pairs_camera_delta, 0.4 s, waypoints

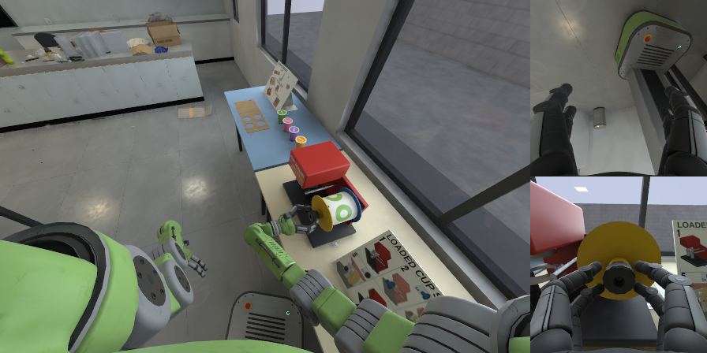R 199 171 759, 95 -25 20, 31 72 -62, 45, tips 19 -31 146, 18 30 146, -18 30 146, -18 -30 146. L -367 474 856, 22 92 31, 98 -21 -6, 126, tips 18 74 147, 18 -74 147, -18 -74 147, -18 74 147. Base. Camera 1651, 0 -62 -78

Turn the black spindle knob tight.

R: position x=+0 y=+0 z=+1 rotation rx=-52.8 ry=+13.7 rz=-10.9 grip=+1 thumb thumb_x=+0 thumb_y=-1 thumb_z=+0 index index_x=+0 index_y=+0 index_z=+0 middle middle_x=+0 middle_y=+0 middle_z=+0 ring ring_x=+0 ring_y=+0 ring_z=+0 | L: position x=+0 y=+0 z=+0 | base forward=+0 left=+0 turn_left=+0.0
